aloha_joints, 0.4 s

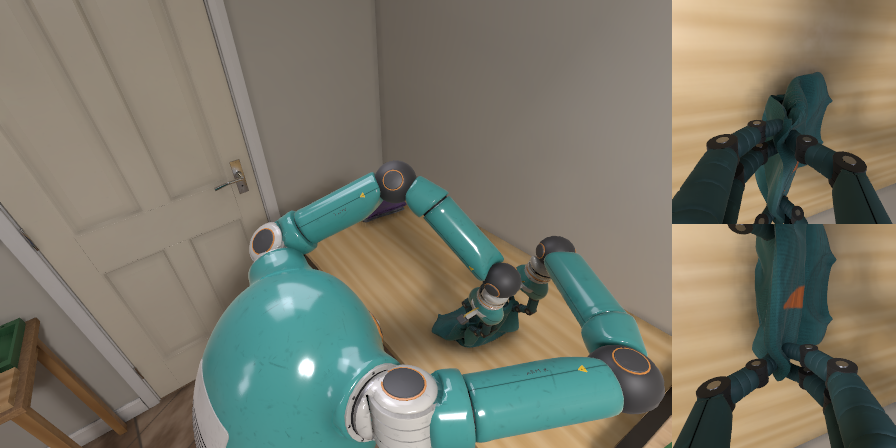R joints 104 55 -74 87 101 -74 -32, 565 -96 871, 0 28 -96, 11 96 27, 0, tips 0 -13 144, 12 5 146, -12 4 146. L joints 147 11 -117 83 -57 68 166, 440 -83 872, 12 26 -96, 11 95 28, 0, tips 0 8 143, 12 -7 145, -12 -7 148. Torso joints 405. Base. Camera -89 -435 1654, 36 72 -59, 84 -52 -12
[2.562, 0.194, -2.039, 1.442, -0.992, 1.185, 2.894, 0.00, 0.000, 0.008, 0.143, 0.012, -0.007, 0.145, -0.012, -0.007, 0.148, 1.807, 0.967, -1.289, 1.510, 1.765, -1.296, -0.550, 0.00, 0.000, -0.013, 0.144, 0.012, 0.005, 0.146, -0.012, 0.004, 0.146, 0.405, 0.000, 0.000, 0.000]

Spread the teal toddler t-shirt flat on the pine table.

[2.520, 0.102, -2.055, 1.354, -1.001, 1.198, 2.899, 0.00, 0.000, -0.017, 0.128, 0.012, 0.013, 0.135, -0.012, 0.019, 0.134, 1.744, 1.009, -1.292, 1.535, 1.757, -1.231, -0.589, 0.00, 0.000, 0.015, 0.128, 0.012, -0.016, 0.134, -0.012, -0.017, 0.134, 0.404, 0.000, 0.000, 0.000]
